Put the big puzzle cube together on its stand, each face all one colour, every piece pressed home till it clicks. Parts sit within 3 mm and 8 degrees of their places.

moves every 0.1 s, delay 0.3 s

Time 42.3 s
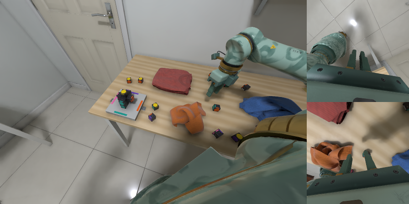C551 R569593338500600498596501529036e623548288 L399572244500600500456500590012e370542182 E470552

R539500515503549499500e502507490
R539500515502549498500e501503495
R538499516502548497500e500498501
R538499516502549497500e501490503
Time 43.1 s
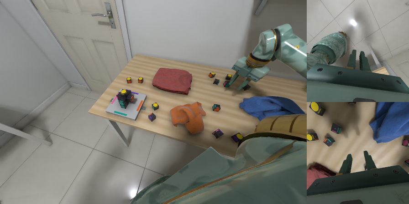C551 R603594351506600503536500407036e625550282 L399572244500600500456500590012e370542182 E470552

R535504517499548497500
R534506517498548497500
R533509518498548497500
R531511517498546498500
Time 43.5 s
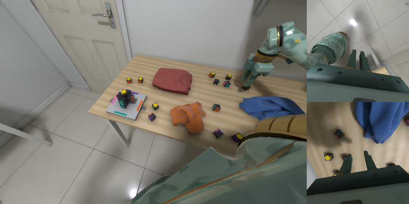C551 R619595359511599496463500407036e622546290 L399572244500600500456500590012e370542182 E470552

R522512512498538498500
R513511508499526498500
R506506504500513499500
hold
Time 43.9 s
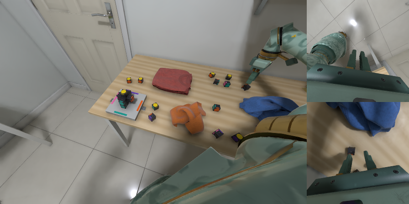C551 R633599366507599485411499454036e616541303 L399572244500600500456500590012e370542182 E470552

R500499500
hold
hold
hold
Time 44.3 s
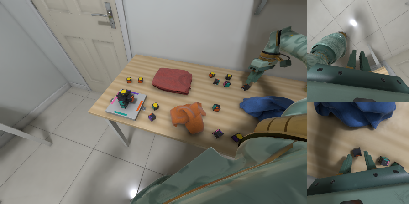C551 R635601367506598484405500470036e614540306 L399572244500600500456500590012e370542182 E470552

R502510502
R503520504
R502521503499499500500
R501518500
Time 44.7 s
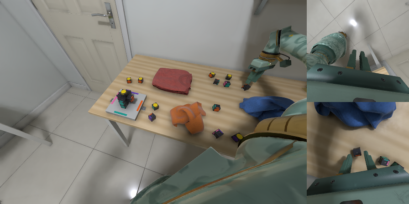C551 R636603368506598484405501470036e613540307 L399572244500600500456500590012e370542182 E470552

R500511500
R500505500
R500502500
hold
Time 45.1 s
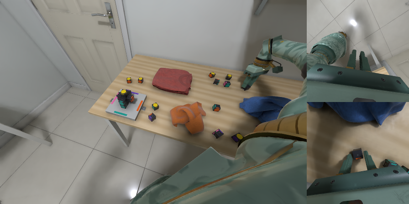C551 R636611369506598483405500469036e610541311 L399572244500600500456500590012e370542182 E470552

hold
R500499500500500500464
hold
hold
hold
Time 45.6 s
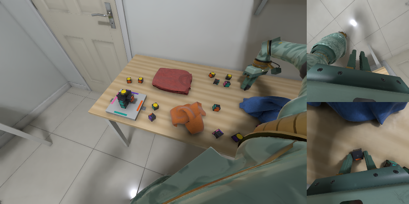C551 R636611369506598483405501469036e610541311 L399572244500600500456500590012e370542182 E470552

R499497499
R496483498501499500500
R489470497501494500500
R473471493500479500500
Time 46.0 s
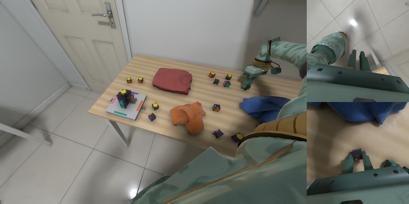C551 R636611369506598483405501469026e610541310 L399572244500600500456500590012e370542182 E470552

R457478490500465500500
R449485488500459500500
R446490487500458500500
R445493487500458500500
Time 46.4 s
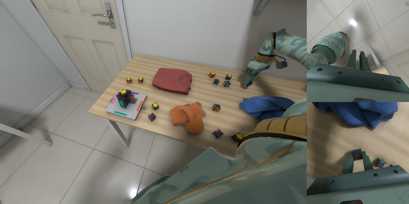C551 R627601367510598485414501449026e617542300 L399572244500600500456500590012e370542182 E470552

R444494487499459501500
R444495487499458501500
R443495487499457500500
R443495487499458500500
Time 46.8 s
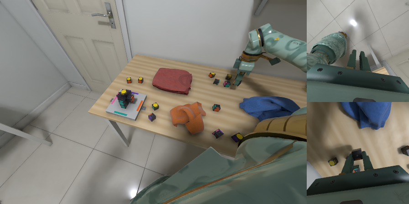C551 R604597361517598495461502408026e620543295 L399572244500600500456500590012e370542182 E470552

R443495487499458501500
R443494487499457501500
R443495487499458501500
R442495487500457501500
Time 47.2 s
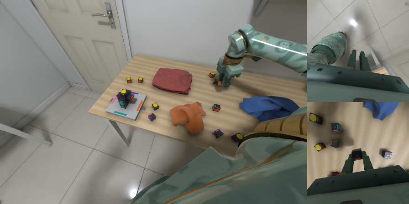C551 R579595356518598505524501403026e618541299 L399572244500600500456500590012e370542182 E470552

R442495486500458500500e481489526
R442495486499458500500e477485528
R442496486499457501500e473484529
R442497486499458501500
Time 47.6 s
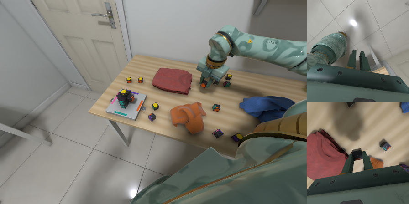C551 R554592350511598514577500436026e611537309 L399572244500600500456500590012e370542182 E470552

R441497486499458500500
R441497485499457500500
R442498484499457501500
R442499485499457501500
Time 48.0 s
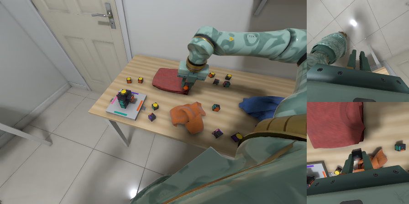C551 R529590344501598518600500494026e597531321 L399572243500600500456500590012e370542182 E470552

R441500484499457500500
R442499484500458501500e451490516
R443502484500458501500e451493513
R451515486499463501500
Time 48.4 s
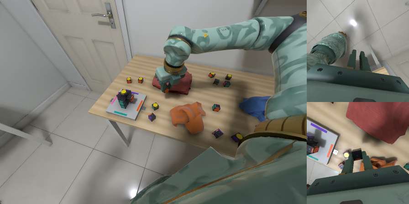C551 R503590337491599514583499556026e578527332 L399572244500600500456500590012e370542182 E470552

R460529489499469501500
R476532493500481501500
R492527496
R499516498
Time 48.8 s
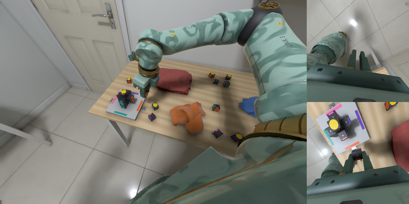C551 R480594331485599507539500592026e558528336 L399572244500600500456500590012e370542182 E470552

R500505499499500500500
R500500499
hold
hold
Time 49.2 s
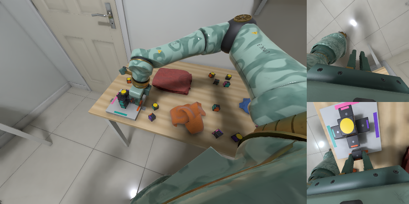C551 R476604330484599505528500596026e555532337 L399572244500600500456500590012e370542182 E470552

hold
R497506500
R494512501501499500500
R495510501
R498504501
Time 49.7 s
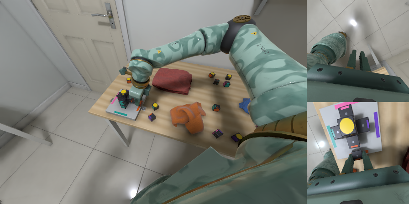C551 R476604330484599505528500596026e555533337 L399572244500600500456500590012e370542182 E470552

R500501500
hold
hold
R501500499500500500510
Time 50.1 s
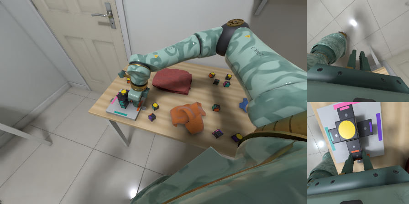C551 R474608330484599505528499596026e553534337 L399572244500600500456500590012e370542182 E470552

hold
hold
hold
R502499499
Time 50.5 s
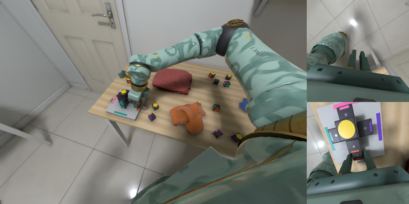C551 R474608330484599505528499596036e553534337 L399572244500600500456500590012e370542182 E470552

R512500496
R521501493500500501500
R516501495
hold
R500500499
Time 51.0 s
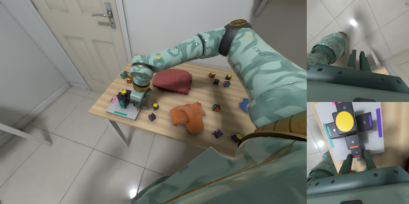C551 R479608329483598505528499596036e558534337 L399572244500600500456500590012e370542182 E470552

hold
R501499499500500500476
hold
hold
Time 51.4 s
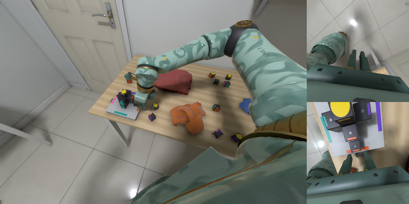C551 R480608328483598505528500596036e559535337 L399572244500600500456500590012e370542182 E470552

hold
R499499500
R497500501
R494500501
R490500502
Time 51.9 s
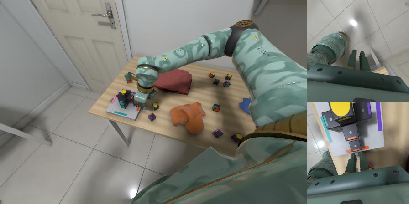C551 R480608328483598505528500596012e559535337 L399572244500600500456500590012e370542182 E470552

R486499504
R484499505
R485499505500500500500
R486499505
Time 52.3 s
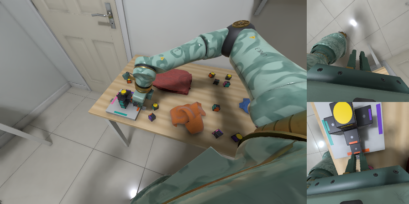C551 R477609329483598505528500596012e555535337 L399572244500600500456500590012e370542182 E470552

R488499504
R488498504
R488498504501500502500
hold
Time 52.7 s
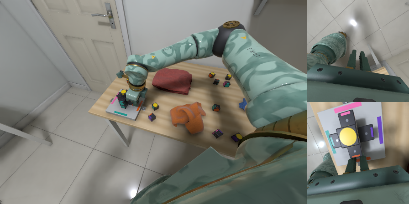C551 R471609331485599504528500596012e549535338 L399572244500600500456500590012e370542182 E470552

R491497504
R500496501
R509493498
R515484495
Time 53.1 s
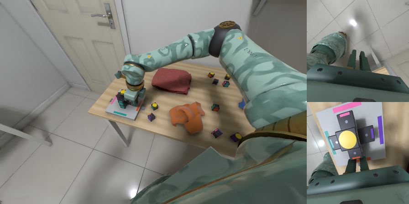C551 R470609331487599503529500596012e547535338 L399572244499600500456500590012e369542182 E470552

R515473495
R508466497
R503465499
R501464500
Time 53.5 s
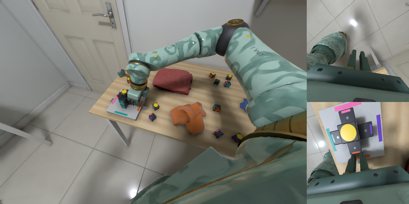C551 R475604330484599505528500596012e556531337 L399572244500600500456500590012e370542182 E470552

R501466499e502479496
R500477499
R500491500
R500497500
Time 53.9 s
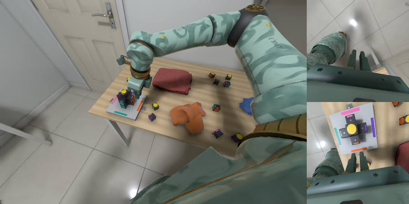C551 R477588330483598505528500596012e558523335 L399572244500600500456500590012e370542182 E470552

hold
hold
hold
R516502505500499499524
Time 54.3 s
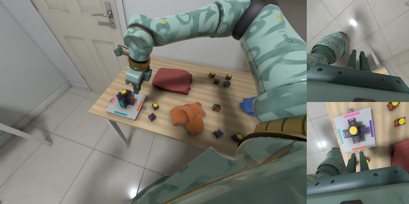C551 R476583329483598505528500596012e558521335 L399572244500600500456500590012e370542182 E470552

R534504510500499498500
R545505514499499497500
R550506516499498496500
R553506516499498495500
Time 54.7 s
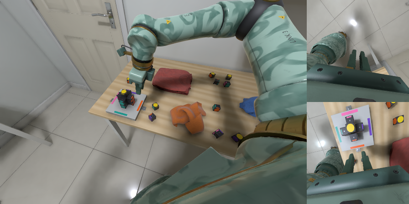C551 R484584332485599505527500596036e565522334 L399572244500600500456500590012e370542182 E470552

R554506516499498495500
R554506517499498496500
R553506517499499496500
R554506517499499495500e533506480
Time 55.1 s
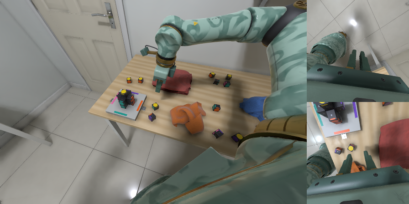C551 R507587340490600503525500597036e584525329 L399572244500600500456500590012e370542182 E470552

R554506518499498495500
R554506518499498495500
R553507517499498495500
R554506518500499495500
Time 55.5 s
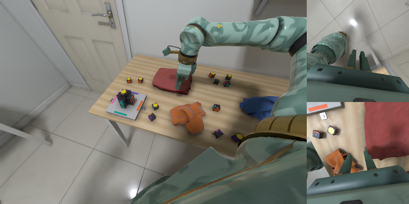C551 R530590348496600501522500597036e600529319 L399572244500600500456500590012e370542182 E470552

R553506518500499495500
R554506518499498495500
R554506518499498495500
R554506518500499495500
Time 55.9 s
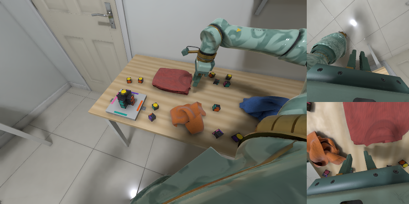C551 R554593356502600500520500598036e610535311 L399572244500600500456500590012e370542182 E470552

R555506519500499495500
R555505519500498495500
R554505518500498495500
R555507518500499494500
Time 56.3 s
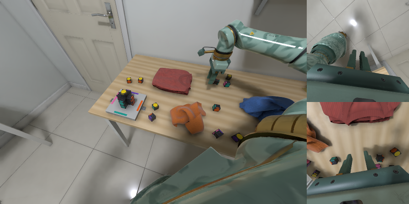C551 R577596364508600498518500598036e615540305 L399572244500600500456500590012e370542182 E470552

R551508518500499495500
R539510514500498496500
R523510509500499497500
R511506504
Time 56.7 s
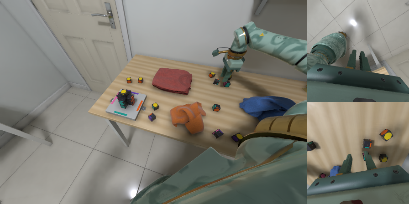C551 R601599372515599498515500599036e615540304 L399572244500600500456500590012e370542182 E470552

R504502501
R501500500
hold
hold
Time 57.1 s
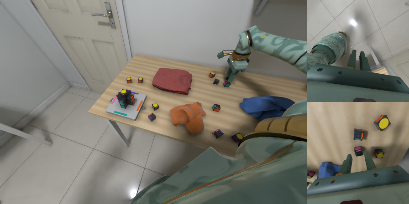C551 R607602375517599497514500599036e615540305 L399572244500600500456500590012e370542182 E470552

R502509501500499499500
R504519501
R503521500
R501518500
R501511500
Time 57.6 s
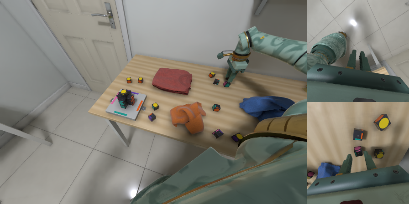C551 R608605375518598498514500599036e614540306 L399572244500600500456500590012e370542182 E470552

R500505499
R500502499
hold
hold
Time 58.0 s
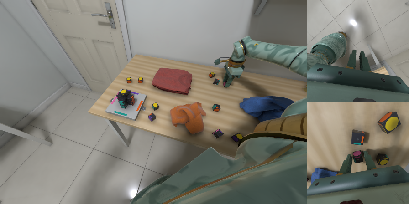C551 R608612375518598498514500599036e613540307 L399572244500600500456500590012e370542182 E470552

R500499500500500500464
hold
hold
hold
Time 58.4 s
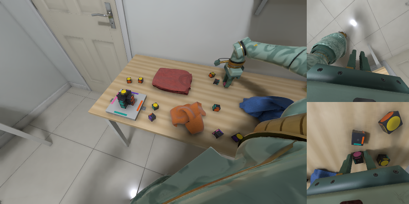C551 R608612375518598498514500599032e613540307 L399572244500600500456500590012e370542182 E470552

R500497499
R499487498
R498476495
R493473485
R489475476
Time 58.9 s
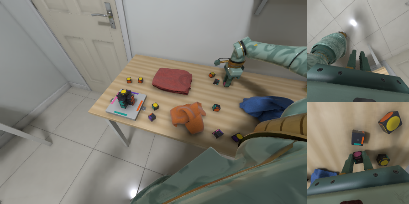C551 R608611375518598498514500599026e614540306 L399572244500600500456500590012e370542182 E470552

R489484476500500500500
R490491480
R491483486
R489471488500501500500
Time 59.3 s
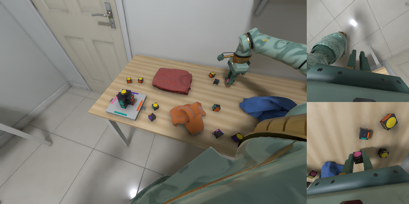C551 R605600368518598498513499599026e619542298 L399572244500600500456500590012e370542182 E470552

R476470481e501502495
R463477472499501499500e501502498
R456483467499502499500
R455486466
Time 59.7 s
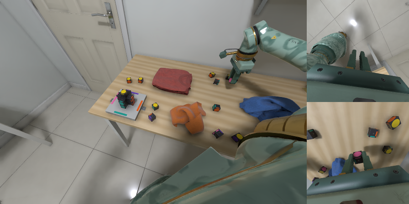C551 R599591361518598499514499599026e621543295 L399572244500600500456500590012e370542182 E470552

R454488465499501501500
R453489465499501501500
R452490469499501501500
R450492472499502501500
